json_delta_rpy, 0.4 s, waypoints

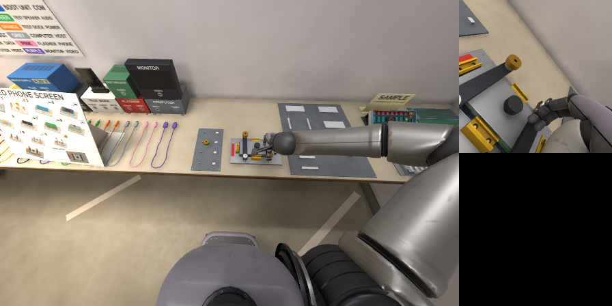R 480 -139 65, 0 0 -100, 100 -1 0, 54, tips 11 0 104, 20 67 105, 5 66 105, -9 34 55. Base. Head 2 58. Camera 118 1 599, 53 2 -85, 4 -100 0

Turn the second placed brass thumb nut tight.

{"arm": {"position": {"x": 15.3, "y": -16.1, "z": -0.3}, "rotation": {"roll": 0.1, "pitch": -0.2, "yaw": -0.1}, "grip": 0.49, "thumb": {"thumb_x": 5.1, "thumb_y": 15.6, "thumb_z": 0.1}, "index": {"index_x": 0.0, "index_y": 0.1, "index_z": 0.0}, "middle": {"middle_x": 0.0, "middle_y": -0.1, "middle_z": 0.0}, "ring": {"ring_x": 0.8, "ring_y": 0.1, "ring_z": -0.7}}, "base": {"forward": 0.0, "left": 0.1, "turn_left": 0.0}}
